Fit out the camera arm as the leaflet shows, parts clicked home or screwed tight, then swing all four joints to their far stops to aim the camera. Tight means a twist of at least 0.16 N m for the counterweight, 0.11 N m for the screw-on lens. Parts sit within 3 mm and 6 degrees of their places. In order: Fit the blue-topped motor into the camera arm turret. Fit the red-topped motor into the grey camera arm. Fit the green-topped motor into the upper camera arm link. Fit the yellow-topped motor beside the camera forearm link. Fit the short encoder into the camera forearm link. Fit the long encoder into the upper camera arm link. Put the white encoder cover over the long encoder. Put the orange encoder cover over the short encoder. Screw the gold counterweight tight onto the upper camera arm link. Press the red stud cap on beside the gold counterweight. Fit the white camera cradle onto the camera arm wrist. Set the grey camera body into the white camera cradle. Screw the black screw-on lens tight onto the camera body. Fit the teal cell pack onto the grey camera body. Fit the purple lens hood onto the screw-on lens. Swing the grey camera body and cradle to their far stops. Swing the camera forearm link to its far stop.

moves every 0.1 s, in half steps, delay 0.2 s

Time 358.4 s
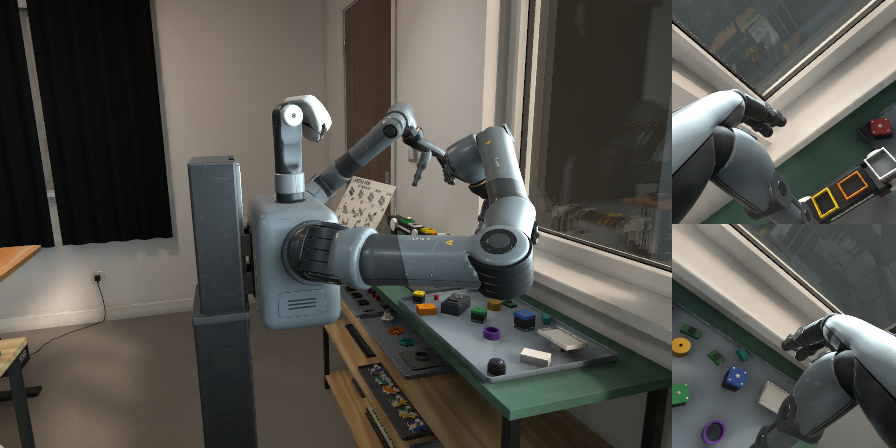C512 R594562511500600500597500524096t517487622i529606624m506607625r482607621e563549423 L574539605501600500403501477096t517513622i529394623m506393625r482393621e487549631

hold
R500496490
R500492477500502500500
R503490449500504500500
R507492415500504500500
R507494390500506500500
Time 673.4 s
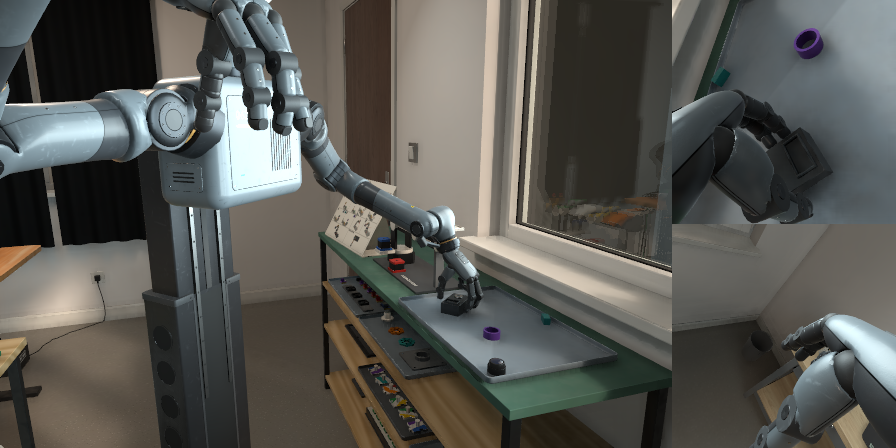C512 R480493354500600500576500435096t517487622i529606623m506607625r482607621e393498384 L580614550483598512421479558064t517494624i527413625m506413624r487459566e498532604

Lt500489500i499512500m500512500
Lt500490500i499512500m500512500
Lt500497500i500502500m500502500
Lt501482498i500507499m500507498r500500498
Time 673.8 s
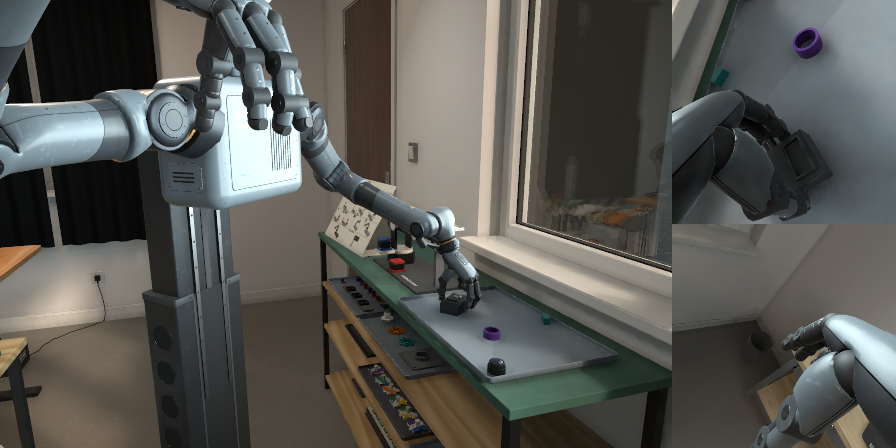C512 R480493354500600500576500435096t517487622i529606623m506607625r482607621e393498384 L580614550483598512421479558049t517487624i526422625m506422625r487459566e498533604

Lt503468492i499512497m500512495r500500497
Lt503464491i499515497m500515495
Lt503463489i498519495m500519494r500500497
Lt503465490i498521495m500520494r500500497
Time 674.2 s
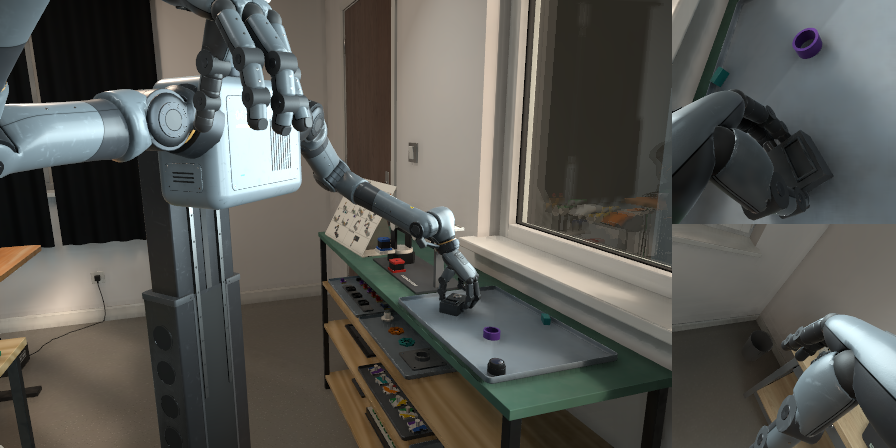C512 R480493354500600500576500435096t517487622i529606623m506607625r482607621e393498384 L580614550483598512421479558046t517486624i526423625m506423625r487459565e497532604

L500496500
L500490500i498520496r500500497
L500482500
L500476500
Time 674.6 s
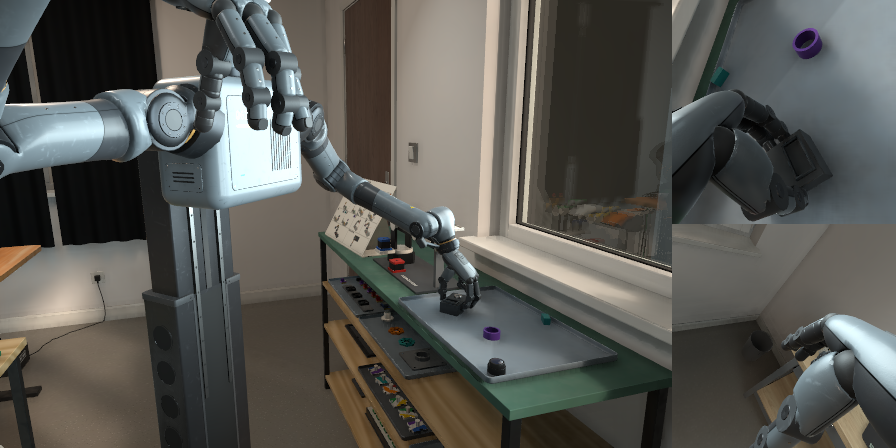C512 R480493354500600500576500435096t517487622i529606623m506607625r482607621e393498384 L580614550483598512421479558045t516485624i526424625m506423625r487459561e497532604

L501474502r500499498
L501478502
L500488500
Lr500499498
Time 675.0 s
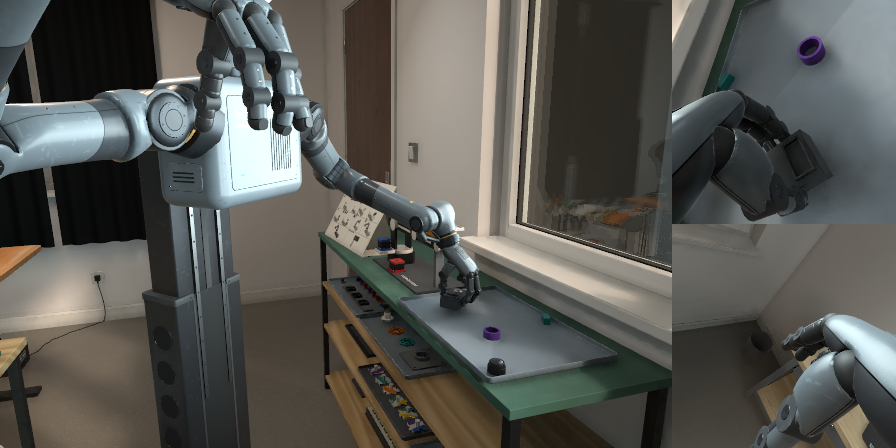C512 R480493354500600500576500435096t517487622i529606623m506607625r482607621e393498384 L580610550483598512421479558045t516485624i526423625m506423625r487459559e497530605

hold
L500498500
L500494500
L500472500
L500450500
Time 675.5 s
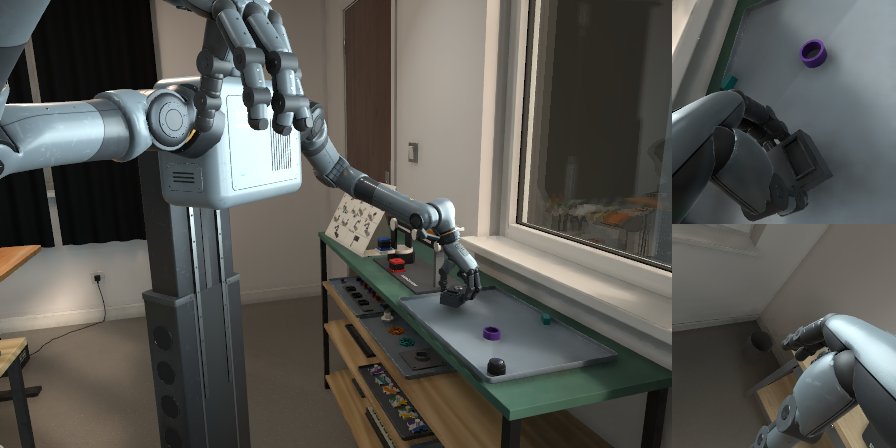C512 R480493354500600500576500435096t517487622i529606623m506607625r482607621e393498384 L580608550483598512421479558045t516485624i526424625m506423625r486458556e497530606

L500442500
L499448498
L500466500
hold
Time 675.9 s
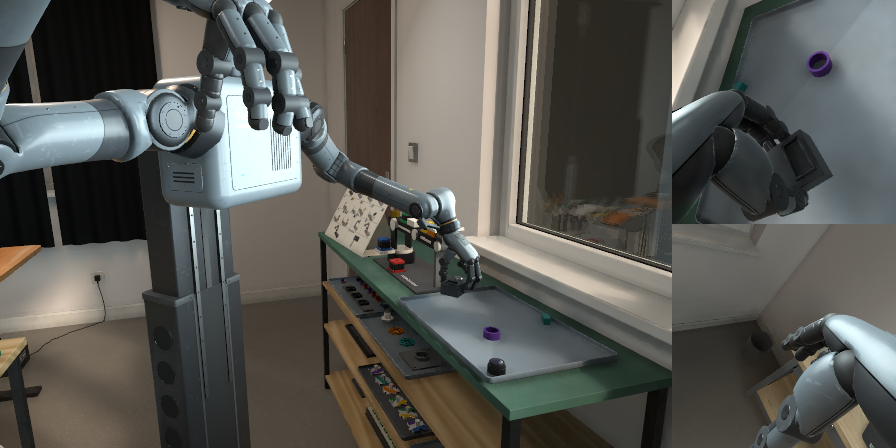C512 R480493354500600500576500435096t517487622i529606623m506607625r482607621e393498384 L580600550483598512421479558045t516485624i526424625m506423625r486458556e497526608

hold
hold
B500500497
B500500490
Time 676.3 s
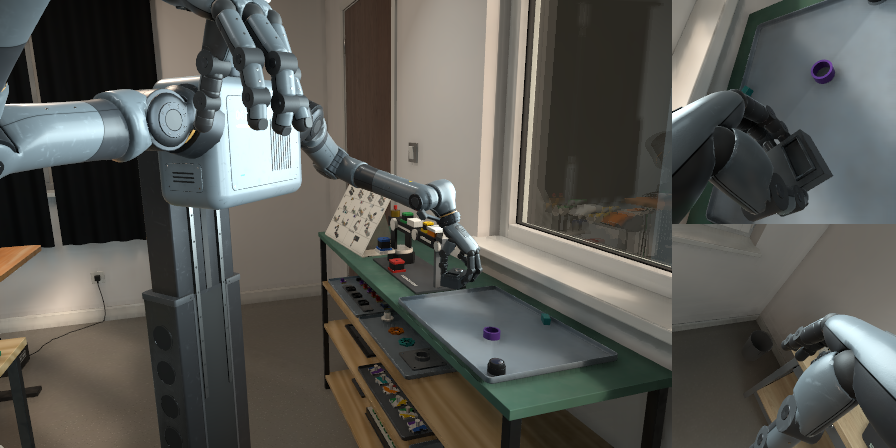C512 R480493354500600500576500435096t517487622i529606623m506607625r482607621e393498384 L580595550483598512421479558045t516485624i526424625m506423625r486458556e497524609

B499500478
R497500500 L500498497 B498500466
B498500455
R494500499 B498500446
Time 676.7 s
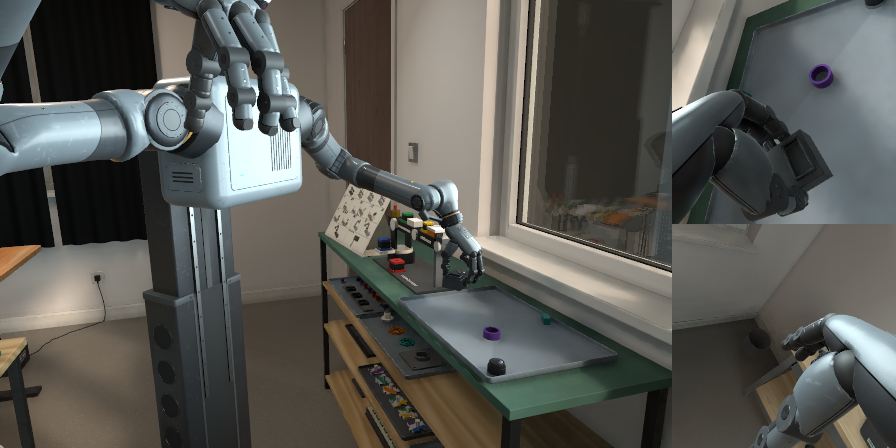C512 R476493353500600500574500433096t517487622i529606623m506607625r482607621e389498386 L581596546484598513423479560045t516485624i526424625m506423625r486458556e500524608

R496500498 B497500439
L499500498500502500500 B497500433
B497500427
L499498498 B497500422
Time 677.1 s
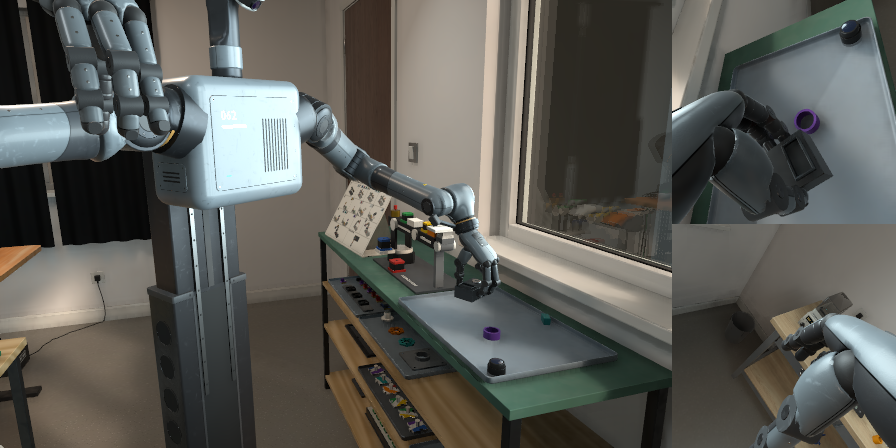C512 R451493350500600500563500423096t517487622i529606623m506607625r482607621e371498395 L585596524486598515433479571045t516485624i526424625m506423625r486458556e514524597

R497500500 B496500419
B496500419
B496500421
B497500424
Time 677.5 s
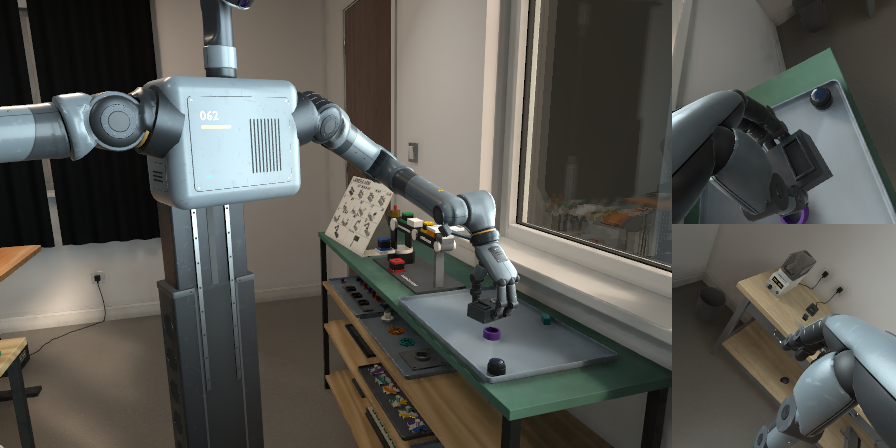C512 R414493351500600500544500410096t517487622i529606623m506607625r482607621e346498414 L583596491490598518451479585045t516485624i526424625m506423625r486458556e531524579

B497500427
B497500433
B497500441
R501500502 L501498502t505464490 B498500450
